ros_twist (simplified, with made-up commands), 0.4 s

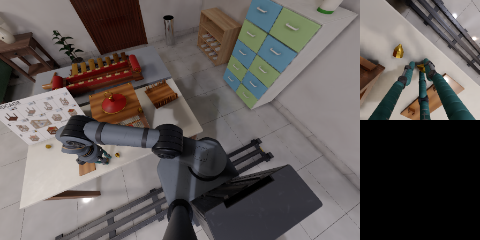R 368 511 18, 0 0 -100, -99 13 0, 31. Base. Camera 1 142 873, 45 -20 -87, -41 -91 0

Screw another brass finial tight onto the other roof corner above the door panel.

twist: {linear: {x: 0.003, y: -0.004, z: 0.079}, angular: {x: -0.05, y: 0.00, z: 0.04}}
gripper: {position: 0.027}
cmd_vel: {linear: {x: 0.000, y: 0.000}, angular: {z: 0.000}}
